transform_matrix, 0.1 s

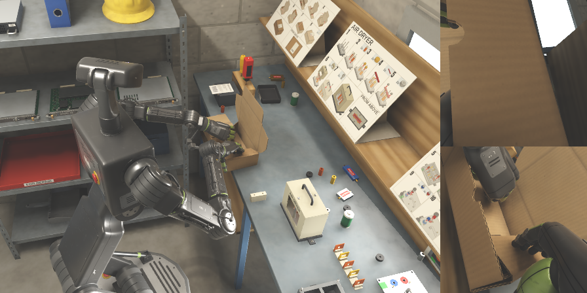R 502 -2 911, 31 -10 -94, 83 51 22, 89, tips 15 -6 125, 21 96 126, 4 100 125, -12 100 122, -28 98 106. L 617 165 868, 76 18 -63, -27 96 -5, 0, tips 7 -38 123, 20 -51 124, 5 -52 125, -12 -52 122, -30 -52 110. Base. Camera -280 -985 2121, 44 60 -67, 83 -56 4
right matrix: -0.455 0.833 0.314 0.502 0.856 0.507 -0.104 -0.002 -0.246 0.222 -0.944 0.911; gripper: 0.089; thumb: 0.015 -0.006 0.125; index: 0.021 0.096 0.126; middle: 0.004 0.100 0.125; ring: -0.012 0.100 0.122; little: -0.028 0.098 0.106
left matrix: -0.593 -0.275 0.757 0.617 -0.210 0.960 0.184 0.165 -0.777 -0.050 -0.627 0.868; gripper: 0.000; thumb: 0.007 -0.038 0.123; index: 0.020 -0.051 0.124; middle: 0.005 -0.052 0.125; ring: -0.012 -0.052 0.122; little: -0.030 -0.052 0.110
base: 0.000 0.000 0.000

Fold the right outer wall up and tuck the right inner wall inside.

right matrix: -0.582 0.753 0.306 0.509 0.775 0.628 -0.073 -0.008 -0.247 0.195 -0.949 0.908; gripper: 0.071; thumb: 0.015 0.005 0.125; index: 0.021 0.089 0.125; middle: 0.004 0.088 0.125; ring: -0.012 0.089 0.122; little: -0.028 0.088 0.110
left matrix: -0.615 -0.282 0.736 0.614 -0.210 0.959 0.192 0.168 -0.760 -0.036 -0.649 0.852; thumb: 0.016 -0.058 0.116; index: 0.020 -0.044 0.121; middle: 0.005 -0.048 0.123; ring: -0.011 -0.049 0.120; little: -0.029 -0.050 0.109
